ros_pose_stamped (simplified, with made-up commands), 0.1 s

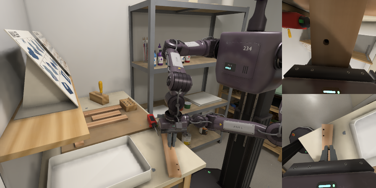R 519 22 115, -1 0 -100, 94 -34 -1, 6. L 464 -160 130, 87 -50 1, 50 87 -1, 59. Base. Camera 893 485 574, -41 -84 -36, -90 44 -1
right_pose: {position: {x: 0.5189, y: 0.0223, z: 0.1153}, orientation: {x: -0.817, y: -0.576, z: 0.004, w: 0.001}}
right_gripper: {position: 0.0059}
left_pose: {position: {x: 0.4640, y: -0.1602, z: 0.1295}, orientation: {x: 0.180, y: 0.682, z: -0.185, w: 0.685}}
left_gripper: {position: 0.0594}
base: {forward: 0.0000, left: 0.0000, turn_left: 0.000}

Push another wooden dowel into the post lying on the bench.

right_pose: {position: {x: 0.5201, y: 0.0614, z: 0.0975}, orientation: {x: -0.851, y: -0.525, z: 0.000, w: 0.001}}
right_gripper: {position: 0.0001}
left_pose: {position: {x: 0.4641, y: -0.1591, z: 0.1290}, orientation: {x: 0.181, y: 0.680, z: -0.183, w: 0.687}}
left_gripper: {position: 0.0496}
base: {forward: -0.0001, left: 0.0001, turn_left: 0.000}
